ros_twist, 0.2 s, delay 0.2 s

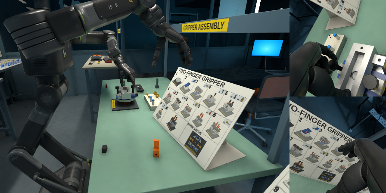R 511 -420 329, 0 0 -100, 100 0 0, 96, tips 15 -12 123, 21 106 124, 4 106 125, -13 107 122, -28 104 102. L 396 13 123, 0 0 -100, -77 64 0, 46, tips 15 -7 125, 15 -92 125, 6 -43 74, -10 -41 66, -21 -39 59. Base. Camera 303 -995 429, 18 92 -35, 98 -20 0

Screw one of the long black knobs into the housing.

right_twist: {linear: {x: -0.002, y: -0.001, z: 0.001}, angular: {x: 0.00, y: 0.00, z: 0.00}}
right_gripper: {position: 0.096}
right_thumb: {thumb_x: 0.000, thumb_y: 0.000, thumb_z: 0.000}
right_index: {index_x: 0.000, index_y: 0.000, index_z: 0.000}
right_middle: {middle_x: 0.000, middle_y: 0.000, middle_z: 0.000}
right_ring: {ring_x: 0.000, ring_y: 0.000, ring_z: 0.000}
right_little: {little_x: 0.000, little_y: 0.000, little_z: 0.000}
left_twist: {linear: {x: -0.002, y: 0.045, z: 0.001}, angular: {x: 0.00, y: 0.00, z: 0.00}}
left_gripper: {position: 0.040}
left_thumb: {thumb_x: 0.000, thumb_y: 0.000, thumb_z: 0.000}
left_index: {index_x: -0.001, index_y: 0.011, index_z: 0.000}
left_middle: {middle_x: 0.000, middle_y: 0.000, middle_z: 0.000}
left_ring: {ring_x: 0.000, ring_y: 0.000, ring_z: 0.000}
left_little: {little_x: 0.000, little_y: 0.000, little_z: 0.000}
cmd_vel: {linear: {x: 0.000, y: 0.000}, angular: {z: 0.00}}
